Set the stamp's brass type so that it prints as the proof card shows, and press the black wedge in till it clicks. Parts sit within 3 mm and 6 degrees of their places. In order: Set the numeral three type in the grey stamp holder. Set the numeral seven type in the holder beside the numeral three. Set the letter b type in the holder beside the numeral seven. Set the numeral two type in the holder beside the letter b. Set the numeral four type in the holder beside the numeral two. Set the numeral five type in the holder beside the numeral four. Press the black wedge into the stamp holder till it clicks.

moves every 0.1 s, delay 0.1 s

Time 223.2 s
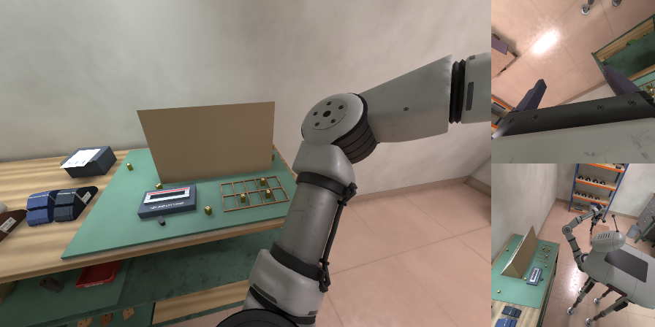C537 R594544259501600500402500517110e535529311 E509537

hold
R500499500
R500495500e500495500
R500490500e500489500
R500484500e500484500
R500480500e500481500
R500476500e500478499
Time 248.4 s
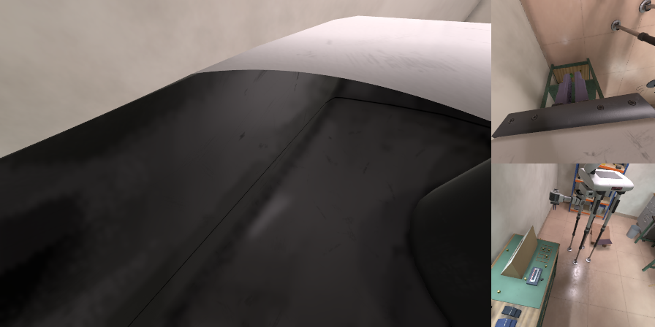C552 R465636318482598490547500412009e405551277 E448552

R500501500
R500505500e500505500
R500509500e500509500
R500512500e500512500
R500514500e500515500
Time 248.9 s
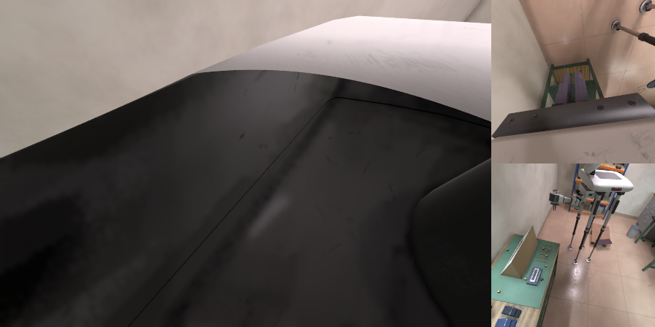C552 R465637318482598490547500412009e405551277 E448552

R500518500e500518500
R500522500e500521500
R500524500e500523501
R500525500e500524502
R500523500e500521501
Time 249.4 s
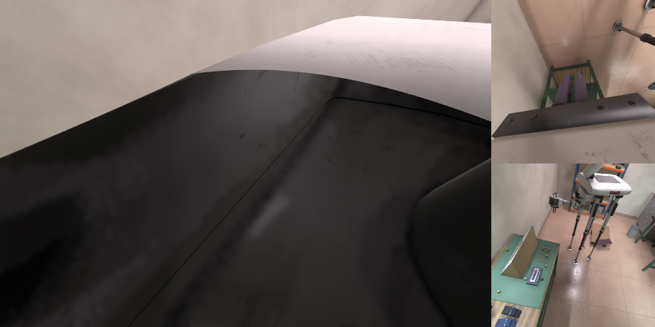C552 R465638318482598490547500412009e404552278 E448552

R500521500e500520500
R500519500e500520500
R500518500e500519500
R500518500e500518500
R500518500e500518500
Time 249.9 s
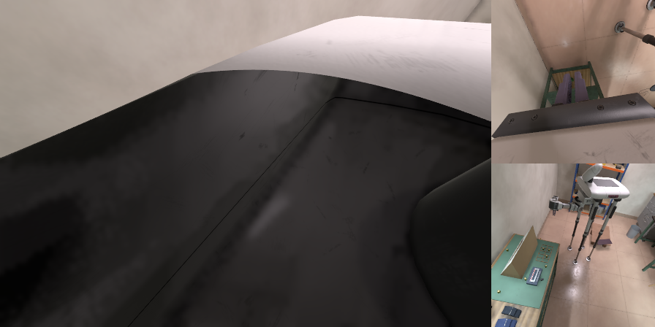C552 R465638318482598490547500412009e404552278 E448552

R500519500e500518500
R500519500e500519500
R500519500e500519500
R500518500e500519500
R500519500e500519500
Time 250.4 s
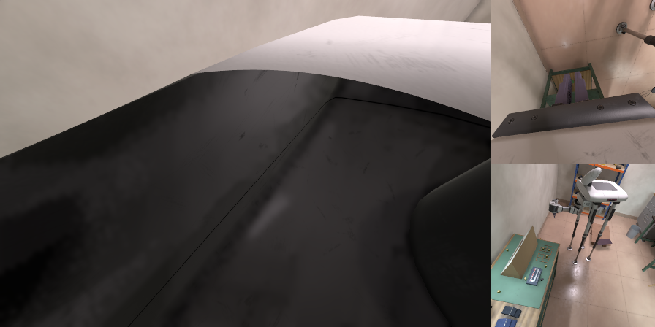C552 R465638318482598490547500412009e404552278 E448552

R500519500e500519500
R500519500e500519500
R500519500e500519500
R500518500e500519500
R500517500e500518500
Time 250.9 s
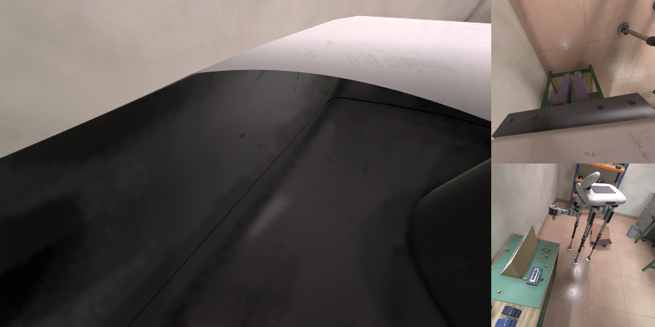C552 R465638318482598490547500412009e404552278 E448552

R500517500e501517500
R500519500e501518500
R500520500e500520500
R500519500e500519500
R500519500e500519500
